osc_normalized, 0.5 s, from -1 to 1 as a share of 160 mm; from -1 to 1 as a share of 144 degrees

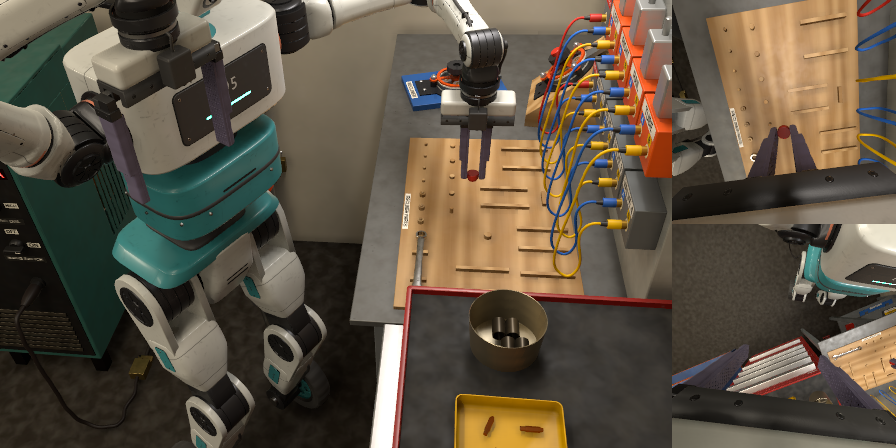R 330 -230 450, 0 0 -100, 0 100 0, 128. L 416 341 111, 0 0 -100, 85 52 0, 22. Base. Camera 944 -629 954, -51 55 -66, 77 63 -7

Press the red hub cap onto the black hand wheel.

[0.000, 0.000, 0.000, 0.000, 0.000, 0.000, -1.00, -0.445, 0.616, -0.001, -0.001, 0.000, -0.004, 1.00, 0.000, 0.000, 0.000]
